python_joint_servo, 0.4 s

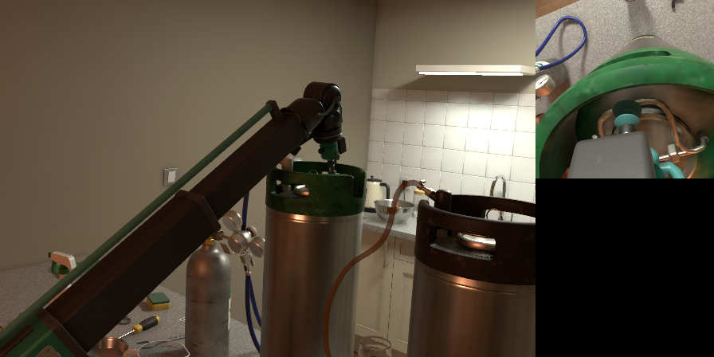R joints 50 124 294 256 4 -105 2, 646 -693 602, 25 -21 -94, -76 -64 -6, 40. Torso joints 616. Camera -638 -513 797, 99 -2 -15, -2 -100 4
arm.servo_j([0.873, 2.167, 0.294, 0.256, 0.061, -1.839, 0.033])
arm.gripper.move(0.040)
torso.move(0.616)

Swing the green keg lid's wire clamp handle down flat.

arm.servo_j([0.876, 2.210, 0.295, 0.257, 0.061, -1.844, 0.030])
